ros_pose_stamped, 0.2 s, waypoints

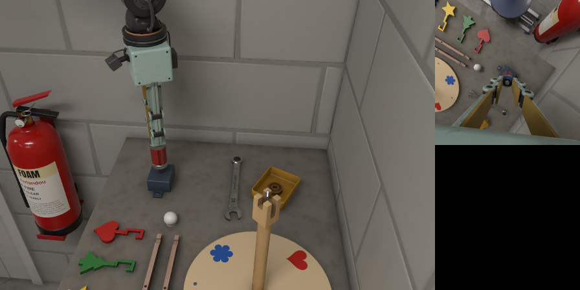R 691 399 167, 0 0 -100, -42 91 0, 28. Base. Camera 924 -375 756, -9 78 -62, 99 11 0
pose: {position: {x: 0.6906, y: 0.3987, z: 0.1669}, orientation: {x: 0.217, y: -0.976, z: 0.001, w: 0.000}}
gripper: {position: 0.0283}
base: {forward: 0.0000, left: 0.0000, turn_left: 0.000}

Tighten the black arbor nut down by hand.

pose: {position: {x: 0.6908, y: 0.3983, z: 0.1670}, orientation: {x: 0.388, y: -0.922, z: 0.001, w: 0.000}}
base: {forward: 0.0000, left: 0.0001, turn_left: 0.000}
